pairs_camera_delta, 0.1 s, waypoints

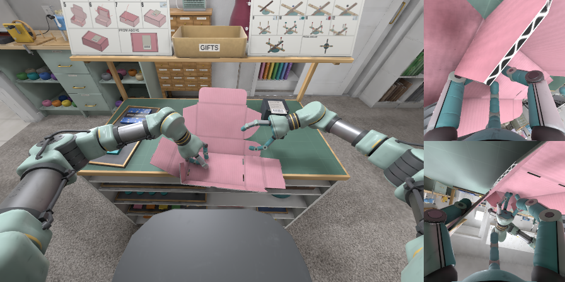R 148 -24 634, -89 28 36, -17 54 -83, 89, tips 0 -54 146, 45 26 147, -45 26 146. L -36 85 651, 41 60 69, 47 -78 41, 25, tips 0 23 147, 13 -8 142, -20 -11 146. Base. Head 0 46. Camera 545, 0 -69 -72

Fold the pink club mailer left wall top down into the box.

R: position x=-3 y=+8 z=-11 rotation rx=+5.5 ry=-4.2 rz=-4.7 grip=-1 thumb thumb_x=+0 thumb_y=+1 thumb_z=+0 index index_x=+0 index_y=+0 index_z=+0 middle middle_x=+0 middle_y=+0 middle_z=+0 | L: position x=-2 y=+14 z=+12 rotation rx=-0.8 ry=+0.2 rz=-0.9 grip=+34 thumb thumb_x=+0 thumb_y=+0 thumb_z=+0 index index_x=+45 index_y=-25 index_z=+7 middle middle_x=+0 middle_y=+0 middle_z=+0 | base forward=+0 left=+0 turn_left=+0.0
